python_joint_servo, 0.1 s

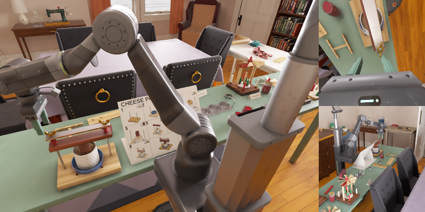R joints -67 41 64 0 75 -10, 348 509 253, 0 0 -100, -97 24 0, 56. Torso joints 466. Base. Camera -339 343 731, 75 -35 -56, -42 -91 1
arm.servo_j([-1.165, 0.719, 1.123, 0.004, 1.302, -0.169])
arm.gripper.move(0.056)
torso.move(0.466)
base.move(0.000, 0.000, 0.000)

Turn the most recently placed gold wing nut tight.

arm.servo_j([-1.131, 0.712, 1.135, -0.002, 1.291, -0.341])
